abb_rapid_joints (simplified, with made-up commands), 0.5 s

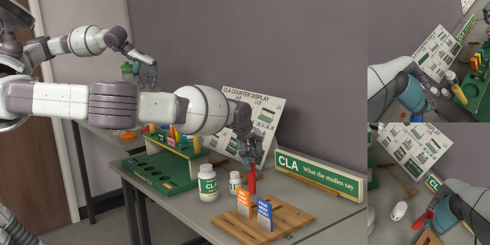R joints 114 54 -109 85 98 -35 -9, 830 -306 130, 0 0 -100, 81 59 0, 3, tips 21 42 152, 24 76 154, 9 54 86. L joints 128 79 -98 125 76 -63 36, 623 331 331, 0 0 -100, -97 25 0, 15, tips 22 -33 153, 23 -83 155, 9 -54 93. Torso joints 482. Base. Camera 269 -1640 744, 24 93 -29, 96 -28 -10
T_ROB_R: MoveAbsJ [114.5,53.8,-109.3,85.4,98.1,-35.5,-8.7], v10, fine, tool0;
T_ROB_R: g_MoveTo 2.7;
T_ROB_R: Set_thumb [21.0,41.6,152.5];
T_ROB_R: Set_index [24.3,75.5,154.3];
T_ROB_R: Set_middle [9.0,53.8,86.2];
T_ROB_L: MoveAbsJ [128.2,78.8,-98.0,124.8,76.0,-62.7,35.8], v10, fine, tool0;
T_ROB_L: g_MoveTo 14.9;
T_ROB_L: Set_thumb [21.5,-33.5,152.9];
T_ROB_L: Set_index [23.0,-83.0,154.6];
T_ROB_L: Set_middle [8.8,-54.5,92.8];
Set_torso [482.1];
Set_base [0.0,0.0,0.0];

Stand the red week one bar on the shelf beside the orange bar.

T_ROB_R: MoveAbsJ [122.0,54.1,-105.3,87.6,108.1,-47.1,-20.5], v300, fine, tool0;
T_ROB_R: g_MoveTo 0.0;
T_ROB_R: Set_thumb [24.3,63.5,145.4];
T_ROB_R: Set_index [27.7,54.0,146.5];
T_ROB_R: Set_middle [9.0,53.9,79.6];
T_ROB_L: MoveAbsJ [131.2,78.7,-101.0,124.8,76.3,-62.3,35.9], v30, fine, tool0;
T_ROB_L: g_MoveTo 14.5;
T_ROB_L: Set_thumb [21.4,-33.6,152.9];
T_ROB_L: Set_index [22.8,-82.9,154.7];
T_ROB_L: Set_middle [8.8,-54.5,93.0];
Set_torso [480.9];
Set_base [0.0,-0.1,0.0];
